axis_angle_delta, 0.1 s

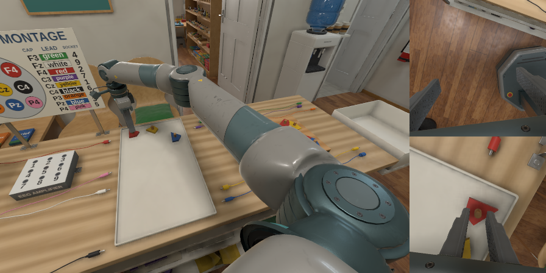R 809 -273 48, 0 0 -100, 98 -20 0, 28. L 390 411 228, 0 0 -100, 0 -100 0, 128. Base. Head -45 41. Camera 115 -58 553, 53 -53 -66, -71 -71 0

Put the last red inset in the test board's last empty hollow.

right position: 0.0 0.0 -1.5
left position: 0.0 0.0 0.0
base: 0.0 0.0 0.0
head: 0.1 0.0
